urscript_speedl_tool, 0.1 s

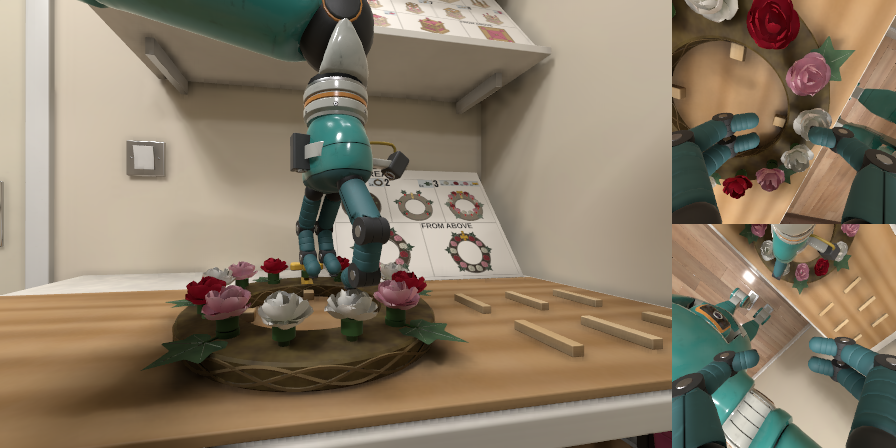R 108 -188 135, 0 100 -1, 59 1 81, 49, tips 0 -33 130, 12 32 131, -12 32 131. L 0 54 237, 0 100 0, 40 0 -92, 48, tips 0 33 129, 12 -32 131, -12 -32 131. Base. Head -9 0. Camera 981, 0 0 100, 100 0 0

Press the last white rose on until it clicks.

speedl(in_tool([0.000, 0.000, 0.000, 0.00, 0.00, 0.00]), a=5) # right
rq_move(156) # right
set_thumb([0.000, 0.000, 0.000]) # right
set_index([0.000, 0.000, 0.000]) # right
set_middle([0.000, 0.000, 0.000]) # right
speedl(in_tool([0.001, 0.007, 0.038, 0.00, 0.00, 0.00]), a=5) # left
rq_move(157) # left
set_thumb([0.000, 0.000, 0.000]) # left
set_index([0.000, 0.000, 0.000]) # left
set_middle([0.000, 0.000, 0.000]) # left
set_base([0.000, 0.000, 0.00])
set_head([0.00, 0.00])
